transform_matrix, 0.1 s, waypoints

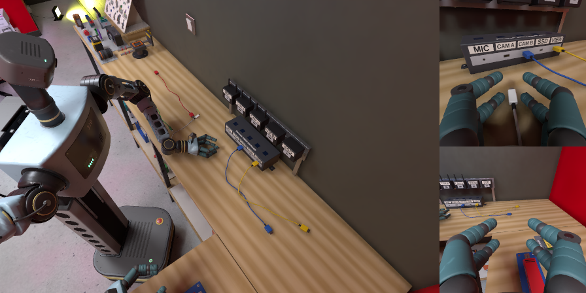R 396 -362 1075, 83 52 -21, 53 -85 0, 44, tips 19 -30 131, 19 30 131, -19 29 131, -19 -30 131. L 496 274 877, 95 24 -21, 25 -97 0, 28, tips 18 22 131, 19 -22 131, -19 -20 131, -19 20 131. Base. Camera 580 -488 1852, -5 62 -79, 100 7 0
right matrix: 0.177 0.531 0.829 0.396 0.115 -0.847 0.519 -0.362 0.978 0.003 -0.211 1.075; gripper: 0.044; thumb: 0.019 -0.030 0.131; index: 0.019 0.030 0.131; middle: -0.019 0.029 0.131; ring: -0.019 -0.030 0.131
left matrix: 0.201 0.250 0.947 0.496 0.049 -0.968 0.245 0.274 0.978 -0.003 -0.207 0.877; gripper: 0.028; thumb: 0.018 0.022 0.131; index: 0.019 -0.022 0.131; middle: -0.019 -0.020 0.131; ring: -0.019 0.020 0.131
base: 0.000 0.000 0.000

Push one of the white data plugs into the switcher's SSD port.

right matrix: 0.175 0.528 0.831 0.395 0.113 -0.849 0.516 -0.363 0.978 0.003 -0.208 1.075; thumb: 0.019 -0.031 0.131; index: 0.019 0.029 0.131
left matrix: 0.209 0.250 0.945 0.495 0.058 -0.968 0.243 0.274 0.976 0.004 -0.217 0.875; thumb: 0.018 0.022 0.130; middle: -0.019 -0.022 0.131; ring: -0.019 0.022 0.131
base: 0.000 0.000 0.001
